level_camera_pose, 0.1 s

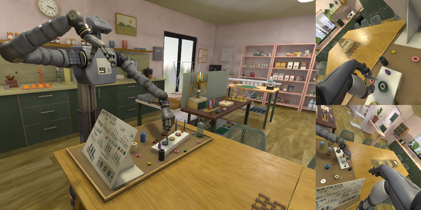R -273 36 840, 0 100 0, 100 0 -4, 96, tips 15 -12 123, 21 106 124, 4 106 125, -13 107 122, -28 104 102. L 67 441 1019, 2 100 -2, -35 3 94, 26, tips 15 -28 124, 23 -69 125, 6 -68 125, -10 -40 65, -22 -39 58. Base. Camera 1361, 1 27 96, 100 -3 0
R432509460500600500600500496096t500500500i500500500m500500500r500500500l500500500 L517610505502600498465503594026t500500500i500500500m500500500r500500500l500500500 B500500500

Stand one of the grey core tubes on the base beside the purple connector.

L518608502500600499465501594023i500503500m500502500r500500501l501500501
